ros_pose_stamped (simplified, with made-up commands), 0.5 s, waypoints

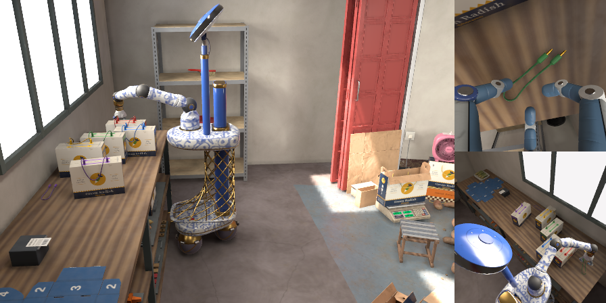R 589 -161 82, -1 -4 -100, 69 -72 2, 47, tips 0 -40 142, 24 14 133, -24 14 133. Base. Camera -55 2855 1039, -5 -93 -36, -100 6 -1
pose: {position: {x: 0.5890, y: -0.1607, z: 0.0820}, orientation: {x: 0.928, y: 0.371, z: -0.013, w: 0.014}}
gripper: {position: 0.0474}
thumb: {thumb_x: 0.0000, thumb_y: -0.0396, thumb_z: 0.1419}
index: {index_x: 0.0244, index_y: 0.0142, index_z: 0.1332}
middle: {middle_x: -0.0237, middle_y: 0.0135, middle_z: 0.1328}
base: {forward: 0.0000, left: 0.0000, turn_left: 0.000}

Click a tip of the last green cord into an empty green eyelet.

pose: {position: {x: 0.5982, y: -0.1514, z: 0.0531}, orientation: {x: 0.993, y: 0.116, z: -0.029, w: 0.016}}
gripper: {position: 0.0237}
thumb: {thumb_x: 0.0000, thumb_y: -0.0243, thumb_z: 0.1329}
index: {index_x: 0.0152, index_y: 0.0090, index_z: 0.1322}
middle: {middle_x: -0.0154, middle_y: 0.0090, middle_z: 0.1327}
base: {forward: 0.0001, left: 0.0000, turn_left: 0.000}
